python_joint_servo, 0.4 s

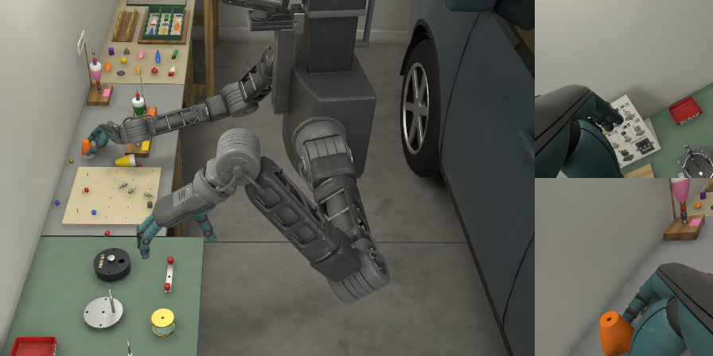R joints 18 32 -23 75 -19 -50 134, 668 -441 34, 75 11 -65, 14 -99 -1, 22, tips 15 21 124, 15 71 125, 6 44 65, -10 42 58. L joints -9 85 60 104 90 -104 10, 382 529 552, 0 0 -100, -100 0 0, 96, tips 15 12 123, 21 -106 124, 4 -106 125, -13 -107 122. Torso joints 454. Base. Camera 375 1339 1389, -14 -75 -65, -99 15 4
right.servo_j([0.316, 0.555, -0.406, 1.310, -0.324, -0.880, 2.347])
right.gripper.move(0.022)
right.move_thumb(0.015, 0.021, 0.124)
right.move_index(0.015, 0.071, 0.125)
right.move_middle(0.006, 0.044, 0.065)
right.move_ring(-0.010, 0.042, 0.058)
left.servo_j([-0.165, 1.486, 1.045, 1.816, 1.570, -1.810, 0.176])
left.gripper.move(0.096)
left.move_thumb(0.015, 0.012, 0.123)
left.move_index(0.021, -0.106, 0.124)
left.move_middle(0.004, -0.106, 0.125)
left.move_ring(-0.013, -0.107, 0.122)
torso.move(0.454)
base.move(0.000, 0.000, 0.000)

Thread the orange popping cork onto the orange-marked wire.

right.servo_j([0.334, 0.573, -0.430, 1.343, -0.336, -0.938, 2.322])
right.gripper.move(0.007)
right.move_thumb(0.015, 0.029, 0.123)
right.move_index(0.016, 0.062, 0.124)
right.move_ring(-0.010, 0.041, 0.058)
left.servo_j([-0.165, 1.485, 1.045, 1.817, 1.570, -1.810, 0.176])
